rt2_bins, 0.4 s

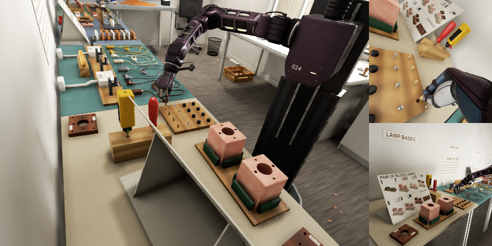R 456 -385 62, 1 0 -100, 94 35 1, 0, tips 13 33 105, 19 41 105, 5 46 106, -8 33 53, -18 33 48. Base. Camera 1009 210 519, -62 -54 -57, -70 70 10

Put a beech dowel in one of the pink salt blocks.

0 132 169 176 128 128 128 255 128 128 128 128 128 128 128 128 128 128 129 127 128 128 128 128 128 128
